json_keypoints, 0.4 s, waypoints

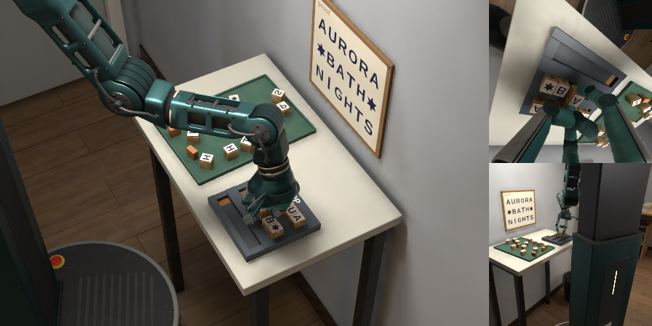R 490 -159 56, -10 25 -96, -38 88 27, 32, tips 0 30 106, 19 11 157, -19 11 158. Base. Camera 391 -1190 1357, 4 67 -74, 100 -8 -2
{"arm": {"points": [502.2, -189.5, 171.9, 499.8, -182.2, 49.4, 480.0, -136.2, 63.6], "thumb": [0.0, 29.6, 106.4], "index": [18.6, 10.7, 157.3], "middle": [-19.0, 11.0, 157.7]}, "base": [0.0, 0.0, 0.000]}

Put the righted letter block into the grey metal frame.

{"arm": {"points": [502.6, -189.3, 169.2, 497.2, -175.1, 48.8, 483.1, -142.6, 58.9], "thumb": [0.0, 29.5, 106.5], "index": [6.9, 3.9, 152.7], "middle": [-7.2, 4.1, 153.2]}}
